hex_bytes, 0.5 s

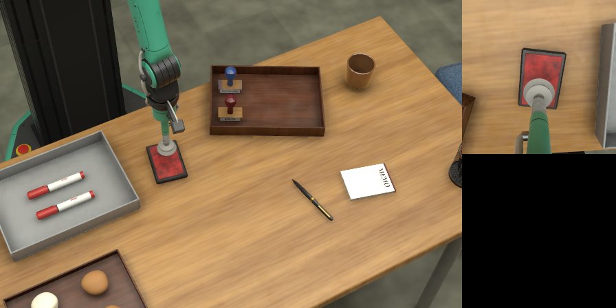R -115 1443 1049, 0 100 0, -88 0 -47, 40. Camera 2224, 2 81 58, 100 -2 0

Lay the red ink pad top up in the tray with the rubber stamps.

7FE8078927FB80D802000
